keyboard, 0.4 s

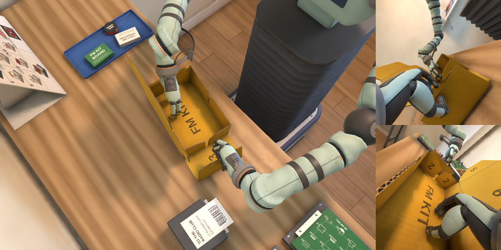R -55 962 476, -3 99 -11, 17 -10 -98, 35, tips 13 16 104, 18 63 105, 3 63 105. L 72 914 296, -37 90 24, 40 39 -83, 12, tips 13 -23 89, 15 -57 90, 5 -37 58. Base. Camera 979, -1 92 40, 100 1 0

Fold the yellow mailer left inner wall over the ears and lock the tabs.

R> z2 thumb 1 0 0 L> d5 f13 s12 k6 q1 l3 thumb 0 4 2 index -1 -3 2 middle 0 0 5
